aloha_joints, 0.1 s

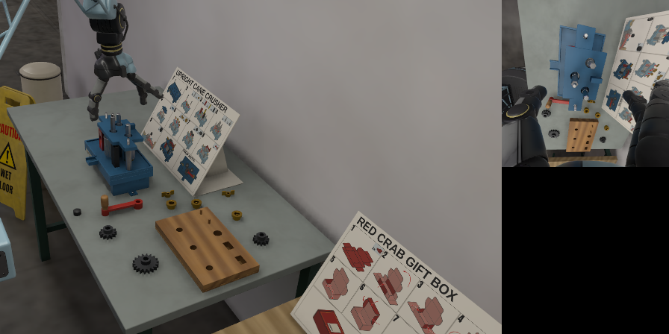R joints -42 45 5 86 -11 45 47, 615 548 250, 10 1 -100, 99 10 10, 142, tips 0 -84 177, 30 121 160, 0 82 178, -30 125 157. Torso joints 596. Base. Camera 86 -879 973, 51 69 -52, 83 -54 10
[-0.737, 0.791, 0.096, 1.503, -0.183, 0.785, 0.823, 0.93, 0.000, -0.084, 0.177, 0.030, 0.121, 0.160, 0.000, 0.082, 0.178, -0.030, 0.125, 0.157, 0.596, 0.000, 0.000, 0.000]

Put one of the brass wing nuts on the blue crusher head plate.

[-0.636, 0.758, 0.194, 1.528, -0.232, 0.792, 0.521, 0.83, 0.000, -0.075, 0.176, 0.030, 0.124, 0.157, 0.000, 0.071, 0.177, -0.030, 0.125, 0.157, 0.596, 0.000, 0.000, 0.000]
